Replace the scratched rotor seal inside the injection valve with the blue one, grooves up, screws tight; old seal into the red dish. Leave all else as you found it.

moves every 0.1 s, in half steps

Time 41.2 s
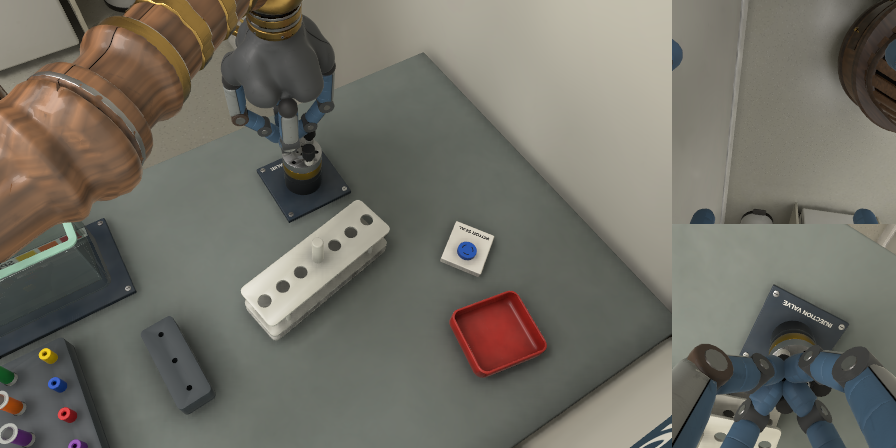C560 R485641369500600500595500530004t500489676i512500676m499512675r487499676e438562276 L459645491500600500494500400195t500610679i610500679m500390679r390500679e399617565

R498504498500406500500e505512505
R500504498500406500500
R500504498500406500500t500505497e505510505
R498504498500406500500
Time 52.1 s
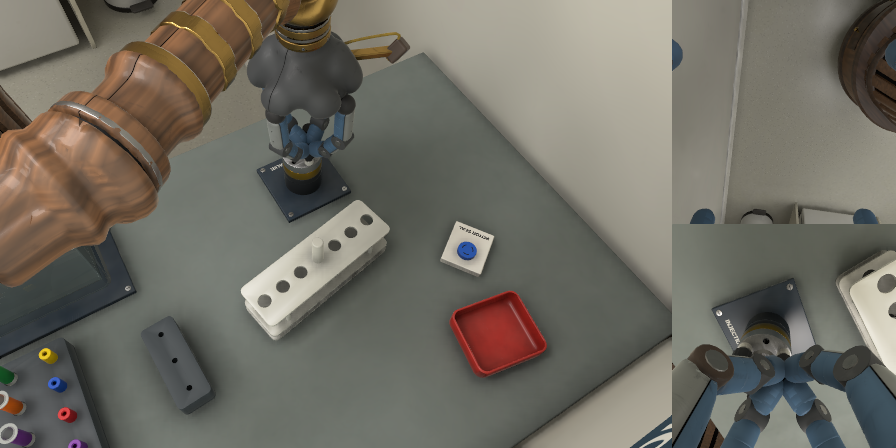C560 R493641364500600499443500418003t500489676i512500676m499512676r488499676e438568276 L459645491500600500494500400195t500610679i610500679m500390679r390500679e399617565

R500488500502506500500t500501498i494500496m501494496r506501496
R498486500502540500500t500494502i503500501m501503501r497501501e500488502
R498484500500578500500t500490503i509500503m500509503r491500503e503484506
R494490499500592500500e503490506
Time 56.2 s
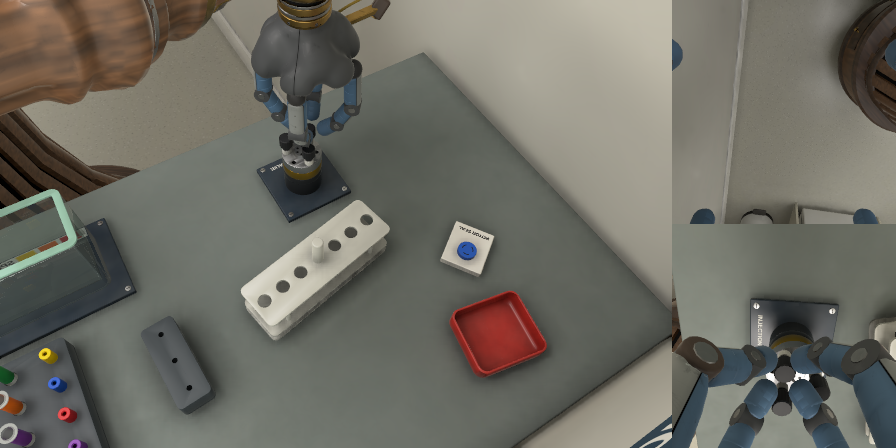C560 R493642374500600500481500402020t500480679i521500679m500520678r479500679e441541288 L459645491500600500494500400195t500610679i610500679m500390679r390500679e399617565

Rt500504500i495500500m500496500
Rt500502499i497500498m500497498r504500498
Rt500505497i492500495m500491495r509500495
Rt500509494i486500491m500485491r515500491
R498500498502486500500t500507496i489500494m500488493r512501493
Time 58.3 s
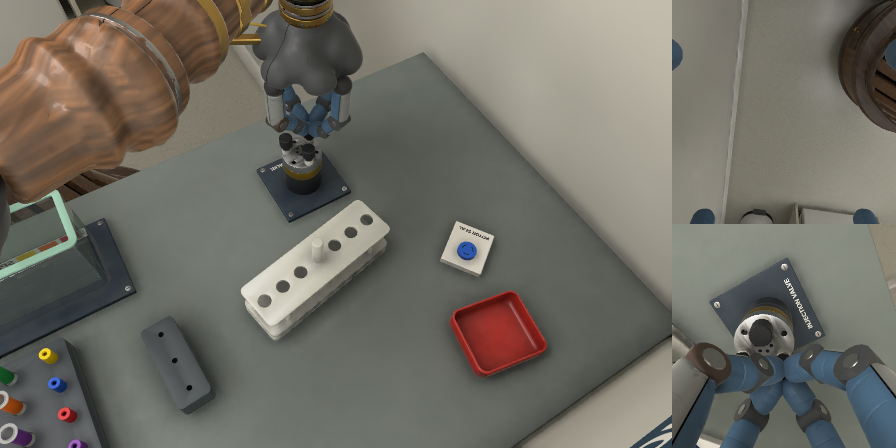C560 R493641374500600500561500579003t500488675i512500675m499511675r488498676e443556284 L459645491500600500494500400195t500610679i610500679m500390679r390500679e399617565

R498504498500404500500e504520501
R497504496500406500500
R497504496500406500500e502518498
R497504496500406500500e502512500
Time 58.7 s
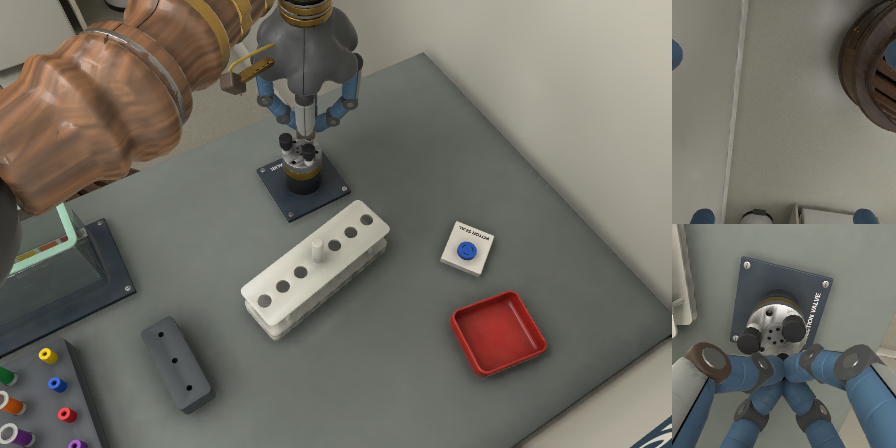C560 R493641374500600500494500600003t500488675i512500675m499511676r488498676e443560283 L459645491500600499494499400195t500610679i610500679m500390679r390500679e399617565

R499504496500404500500
R500504498500404500500e502512500
R500504498500406500500
R500504498500406498500e502516500
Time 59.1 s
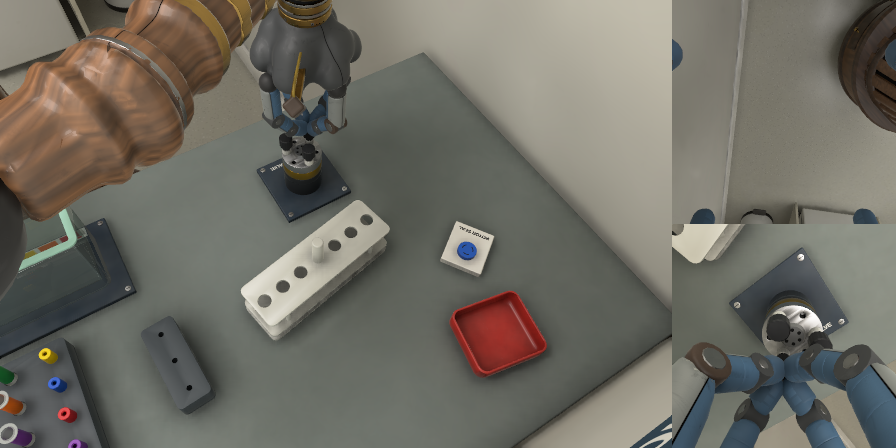C560 R493641374499600500430500571003t500488675i512500676m499511676r488499676e443562283 L459645491500600500494500400195t500610679i610500679m500390679r390500679e399617565

R500504498500404498500
R500504498500404500500e502510502
R500504498500406500500
R500504498502406500500e500510498
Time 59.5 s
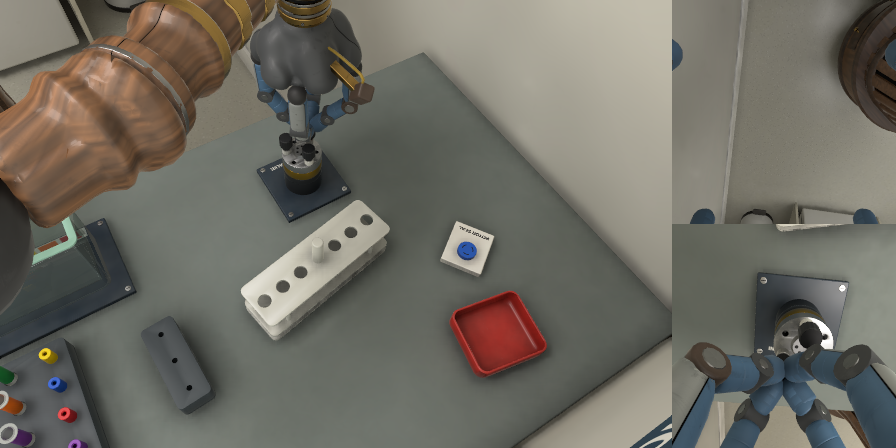C560 R493641374500600499400500507003t500488675i512500676m499511676r488499676e443563283 L459645491500600500494500400195t500610679i610500679m500390679r390500679e399617565

R500504498502404500500
R500504498500404498500e502512502
R500504500500406498500
R500504500502408500500e502514502
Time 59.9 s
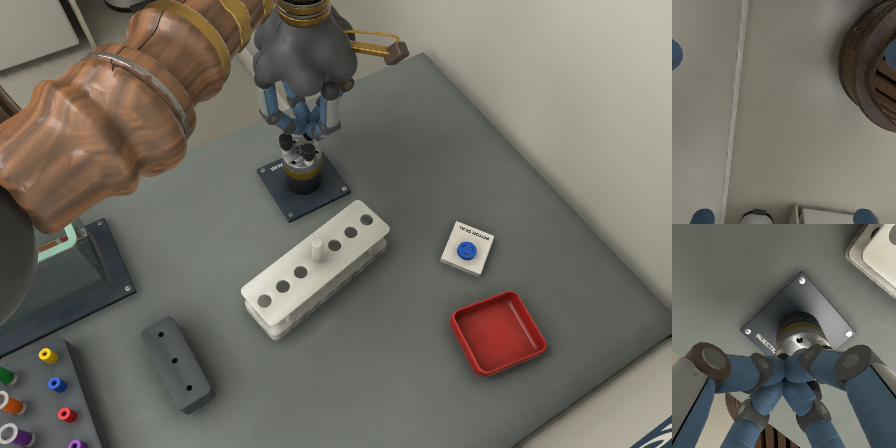C560 R493641374500600499420500440003t500488675i512500676m499512676r488499676e443565282 L459645491500600500494500400195t500610679i610500679m500390679r390500679e399617565

R500504500502438500500
R500504500502474500500
hold
hold
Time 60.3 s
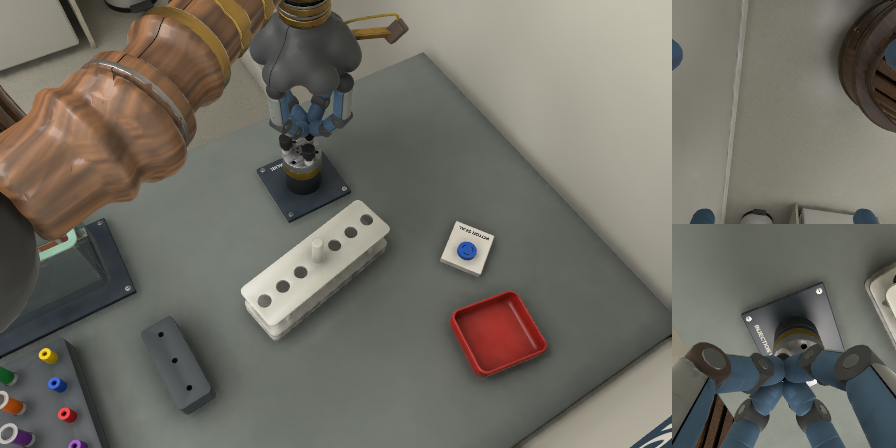C560 R493641373500600500440500420003t500488675i512500675m499512676r488499676e443566282 L459645491500600500494500400195t500610679i610500679m500390679r390500679e399617565

R500496500
R498488500500508500500t500502499i493500496m501493496r508501496
R498486500500540498500t500496502i501500500m501501500r500501500e500488502
R498484500500574498500t500491504i508500503m501508503r493501503e500486502
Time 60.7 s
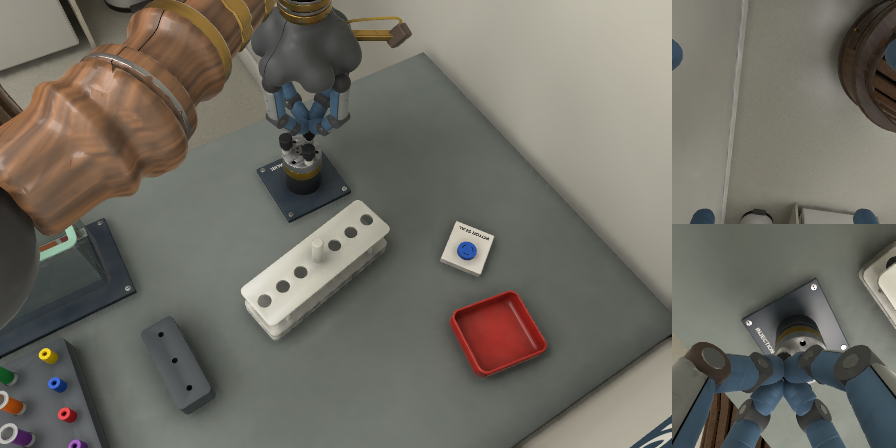C560 R493640374501600500425500434006t500487676i513500676m500512676r487499676e443565282 L459645491500600500494500400195t500610679i610500679m500390679r390500679e399617565

R493488497500590500500t500491503i510500503m500510503r491501503e500488502
R487496494500592500500i508500503e498490498
R482500491500592500500t500498501e495492495
R476500490502590500500i501500501e490494488
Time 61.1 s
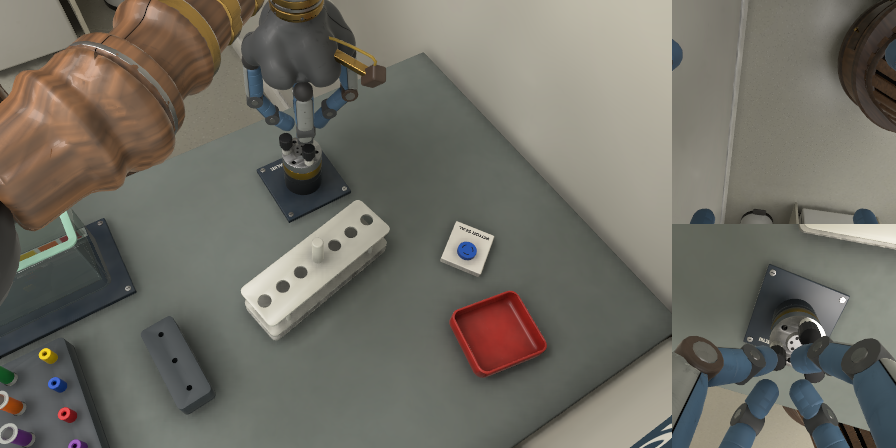C560 R490639373500600500400500498022t500479679i521500679m500521679r479500679e442562281 L459645491500600499494499400195t500610679i610500679m500390679r390500679e399617565

R471498487500590500500e487490484
R471498485500590500500r499500500e487488486
R475498486500590500500e490486492
R477500488500590500500e490490490
